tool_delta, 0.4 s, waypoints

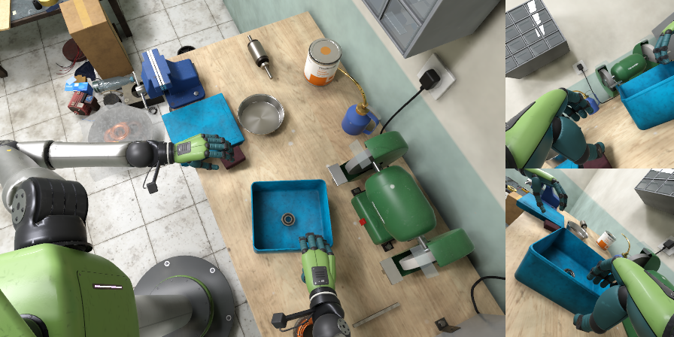R 130 863 91, -1 94 35, -4 -35 93, 62, tips 15 9 124, 21 86 126, 4 86 125, -12 86 122, -28 88 109. L -91 858 349, 71 70 0, -70 70 -15, 52, tips 15 -13 124, 21 -80 125, 4 -80 125, -12 -81 121, -28 -82 109. Camera 953, 0 93 36, 100 1 0

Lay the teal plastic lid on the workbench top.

R493481521500500500501t500500500i500500500m500500500r500500500l500500500 L523418529478502507501t500500500i500500500m500500500r500500500l500500500
